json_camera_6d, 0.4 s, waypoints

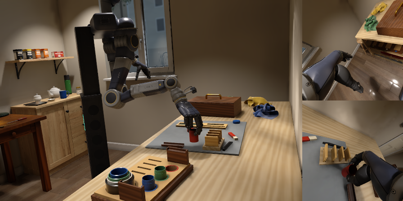R 189 137 1119, 9 98 16, 50 10 -86, 32, tips 15 23 124, 24 70 126, 6 70 126, -10 40 62, -21 39 56. L -61 -171 1908, 8 98 18, -84 17 -52, 96, tips 15 12 123, 21 -106 124, 4 -106 125, -13 -107 122, -28 -104 102. Base. Camera 432, -9 -98 -18
{"right": {"position": [0.189, 0.137, 1.119], "rotation": [0.859, -0.160, 0.486, 0.503, 0.096, -0.859], "gripper": 0.032, "thumb": [0.015, 0.023, 0.124], "index": [0.024, 0.070, 0.126], "middle": [0.006, 0.070, 0.126], "ring": [-0.010, 0.040, 0.062], "little": [-0.021, 0.039, 0.056]}, "left": {"position": [-0.061, -0.171, 1.908], "rotation": [0.537, 0.105, -0.837, -0.839, 0.166, -0.518], "gripper": 0.096, "thumb": [0.015, 0.012, 0.123], "index": [0.021, -0.106, 0.124], "middle": [0.004, -0.106, 0.125], "ring": [-0.013, -0.107, 0.122], "little": [-0.028, -0.104, 0.102]}, "base": [0.000, 0.000, 0.000]}

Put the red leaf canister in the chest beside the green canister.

{"right": {"position": [0.144, 0.106, 1.038], "rotation": [0.829, -0.171, 0.532, 0.543, 0.021, -0.840], "gripper": 0.017, "thumb": [0.017, 0.043, 0.119], "index": [0.023, 0.059, 0.123], "middle": [0.006, 0.059, 0.122], "ring": [-0.010, 0.041, 0.057], "little": [-0.021, 0.039, 0.053]}, "left": {"position": [-0.062, -0.171, 1.908], "rotation": [0.537, 0.106, -0.837, -0.839, 0.166, -0.518], "gripper": 0.096, "thumb": [0.015, 0.012, 0.123], "index": [0.021, -0.106, 0.124], "middle": [0.004, -0.106, 0.125], "ring": [-0.013, -0.107, 0.122], "little": [-0.028, -0.104, 0.102]}, "base": [0.000, 0.000, 0.000]}
